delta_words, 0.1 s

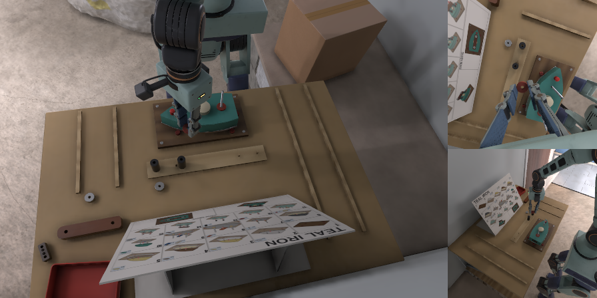R -43 584 363, 0 100 -1, -70 1 71, 26. Base. Camera 747, 7 89 46, 100 -7 0

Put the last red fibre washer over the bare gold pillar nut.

R left 8 up 14 away 46 cw 14 close 8 B500500500
